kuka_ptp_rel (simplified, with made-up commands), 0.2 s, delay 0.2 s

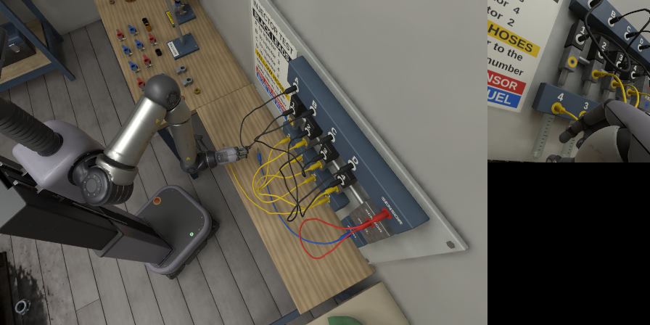R joints 113 -8 -9 132 37 92 51, 452 -281 918, 79 -18 -58, 29 -72 63, 9, tips 12 24 104, 13 54 105, 6 36 62, -8 33 55. Torso joints 778. Base. Camera 174 -617 1819, 24 31 -92, 66 -75 -8

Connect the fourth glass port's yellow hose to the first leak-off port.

PTP_REL {A1 0.57, A2 0.84, A3 -2.86, A4 2.18, A5 -9.68, A6 -1.61, A7 3.36}
GRIP(9.5)
